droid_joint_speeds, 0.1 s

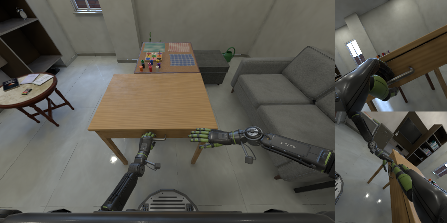R joints 40 67 -76 100 -49 33 91, 372 -203 790, 8 30 -95, 22 93 31, 29, tips 55 104 75, 27 143 97, 4 153 102, -18 145 98, -40 123 85. L joints -7 5 -20 76 29 14 -14, 468 86 681, 64 -27 -72, -75 0 -66, 29, tips 15 -24 124, 21 -68 125, 4 -66 125, -13 -69 121, -28 -71 109. Torso joints 438. Base. Head 0 50. Camera 98 -2 1403, 64 0 -77, 0 -100 0

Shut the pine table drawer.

[0.00, 0.00, 0.00, 0.00, 0.00, 0.00, 0.00, 0.69, 0.000, 0.000, 0.000, 0.000, 0.000, 0.000, 0.000, 0.000, 0.000, 0.000, 0.000, 0.000, 0.000, 0.000, 0.000, -0.09, 0.01, 0.04, 0.15, 0.00, -0.07, -0.03, 0.68, 0.000, 0.000, 0.000, 0.000, 0.000, 0.000, -0.002, -0.012, 0.004, 0.000, 0.000, 0.000, 0.000, 0.000, 0.000, 0.000, 0.000, 0.000, 0.00, 0.00, 0.00]
